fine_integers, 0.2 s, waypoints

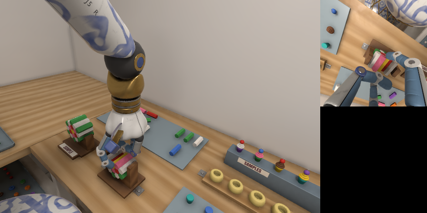R 353 -28 911, 0 0 -100, 17 99 0, 58, tips 0 29 102, 36 21 146, -36 20 147. Base. Camera 81 -240 1252, 79 39 -48, 47 -88 7
35334,-2801,91111,-2685,-31298,46,5826,0,2880,10182,3576,2050,14649,-3600,2039,14680,0,0,0

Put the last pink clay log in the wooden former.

36747,-2173,94394,-1866,-31379,180,5836,0,2873,10185,3580,2066,14641,-3600,2104,14683,-5,-16,0
